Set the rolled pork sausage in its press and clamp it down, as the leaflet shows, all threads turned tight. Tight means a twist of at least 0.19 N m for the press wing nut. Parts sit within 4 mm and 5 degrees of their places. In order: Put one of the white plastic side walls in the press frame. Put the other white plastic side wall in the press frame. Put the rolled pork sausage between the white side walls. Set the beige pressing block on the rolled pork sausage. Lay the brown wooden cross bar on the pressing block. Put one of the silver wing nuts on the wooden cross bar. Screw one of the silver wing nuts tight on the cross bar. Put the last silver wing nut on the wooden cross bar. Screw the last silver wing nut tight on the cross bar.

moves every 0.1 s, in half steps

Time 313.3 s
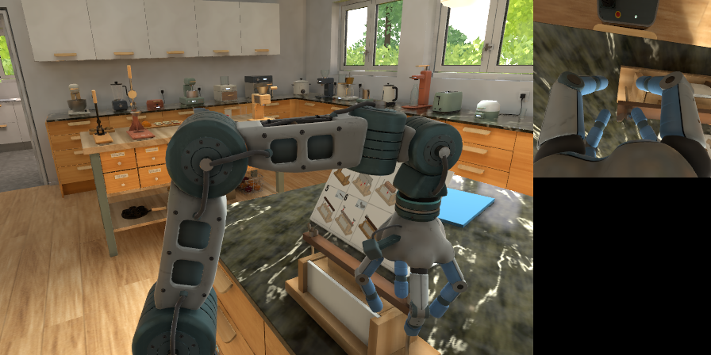C518 R558594370499600500513500599063t500455657i544500657m500537656r456500657e486527360

R527502523500490500500m500510502
R535500514500490500500m500511502
R538500504500490500500m500509502
R536500492500490498500m500507501
R533500483500490498500
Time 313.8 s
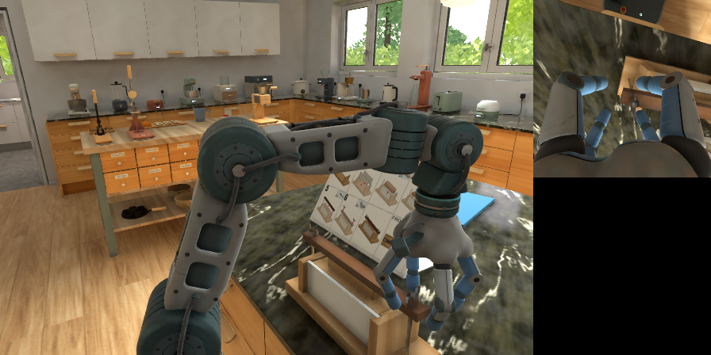C518 R566594372500600500503500600075t500455657i544500657m500549658r456500657e494529360

R527500475500490498500
R519500471500490500500m500499500
R507500468500492500500m500496500
R497500468500492500500m500494499
R487500471500490500500m500492499
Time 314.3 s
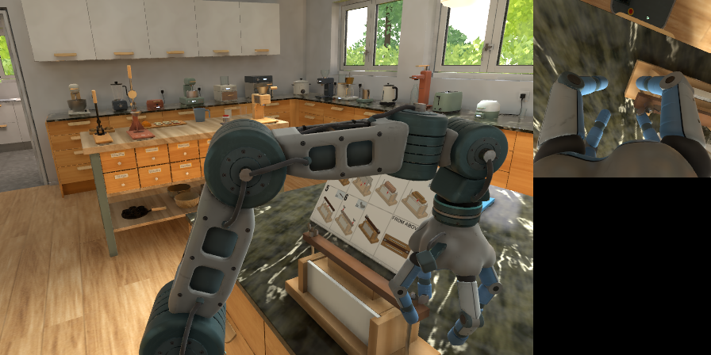C518 R569594365500600500495500600078t500455657i544500657m500552658r456500657e497529357

R481500477500490500500m500491499
R475500485500490500500m500490499
R466500494500488502500m500490499
R468500507500488500500m500492499
R473500517500488500500
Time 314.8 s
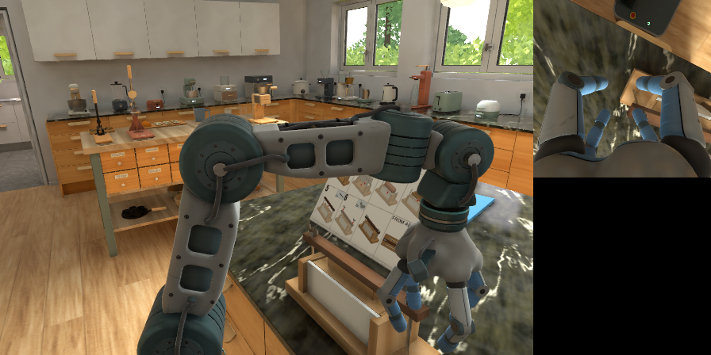C518 R563594363500600501486499599065t500455657i544500657m500539657r456500657e491527356

R479500525500488500500m500499500
R487500529498488502500m500503500
R498500534498490502500m500506501
R508500534500490500500m500508501
R519502531500490500500m500510502
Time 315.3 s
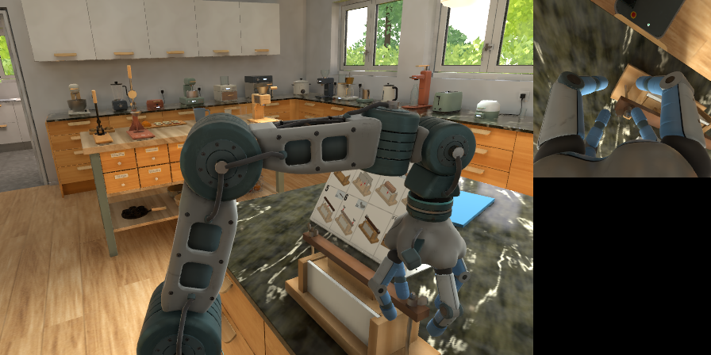C518 R562594370500600500476500597063t500455657i544500657m500538656r456500657e490528359

R525500527500488500500m500511502
R533500518500490500500m500510502
R534500510500492498500m500508501
R511504515500496498500
R487506525
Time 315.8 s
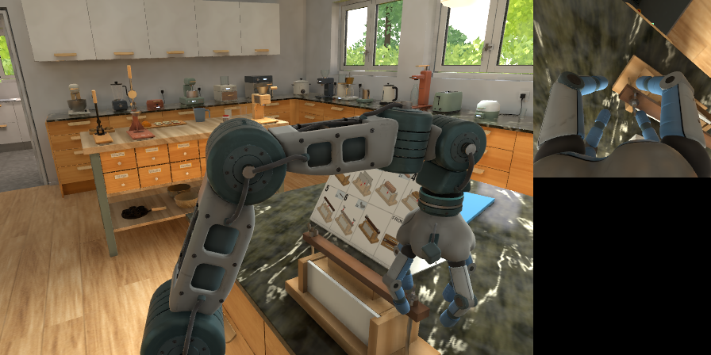C518 R567595375500600500469500595075t500455657i544500657m500550658r456500657e497530360

R481502521m500498500
Rm500496499
Rm500496499
R500500500
Rm500498500
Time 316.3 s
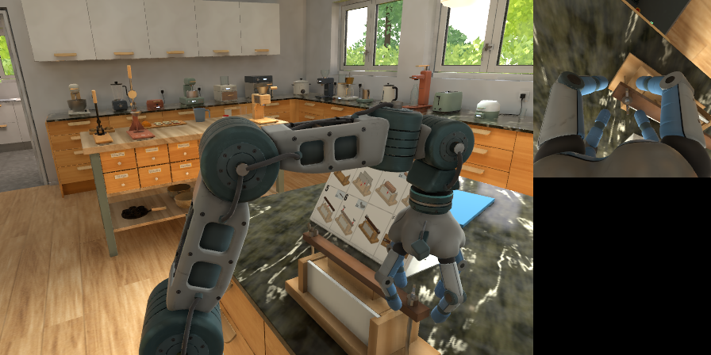C518 R565595377500600500469500595072t500455657i544500657m500546657r456500657e495529361

hold
R498502500t500506500i495500500m500495500r506500500
R494504506500498500500t500512500i489500500m500488500r512500500
R489506512t500512500i489500500m500488500r512500500
R492506510t500512500i489500500m500488500r512500500
Rt500512500i489500500m500488500r512500500
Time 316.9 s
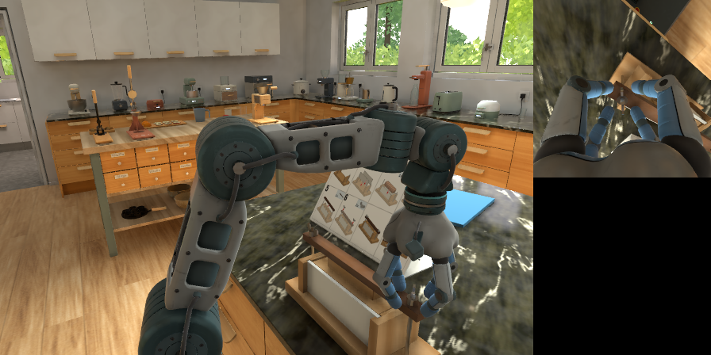C518 R563596379500600500469500595045t500469658i533500657m500533657r468500657e493529362

Rt500505500i489500500m500489500r507500500
Rt500505500i491500500m500491500r505500500
Rt500505500i495500500m500495500r505500500
Rt500503500i495500500m500495500r505500500
Ri499500500m500499500r503500500
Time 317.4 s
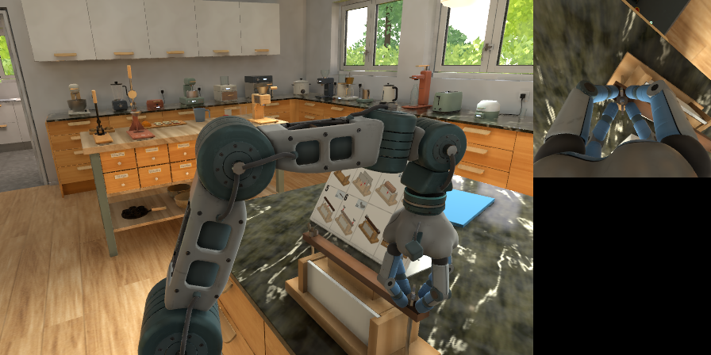C518 R563596379500600500469500595023t500479658i521500657m500521657r478500658e493529362

Rt500504499i494500498m500494498r505500498
Rt500509497i489500495m500488495r511500495
Rt500502499i497500499m500496499r504500499
Rt500504498i492500496m500492496r508500497
Rr507500497
hold
Rt500503498m500493497
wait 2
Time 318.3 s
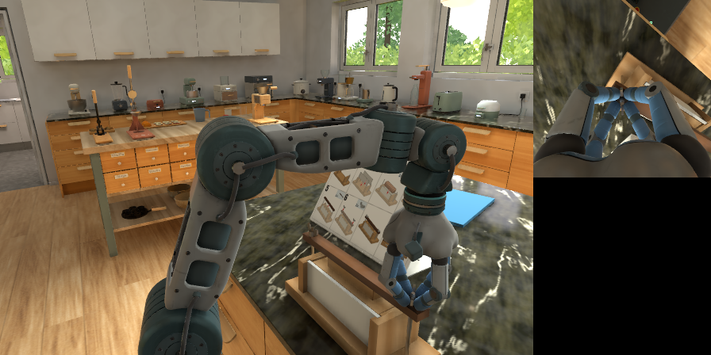C518 R563596379500600500469500595015t500482656i517500656m500517656r483500656e493529362

R500498500500520500500t500504498i491500496m500491496r508500496
R500498500500540500500t500505498i490500495m500490495r509500495
R500498500500548500500i489500495m500489495r510500495
R500498498500548500500t500507497i487500494m500488494r512500494
R500498498500548500500t500505498i490500495m500491495r509500496
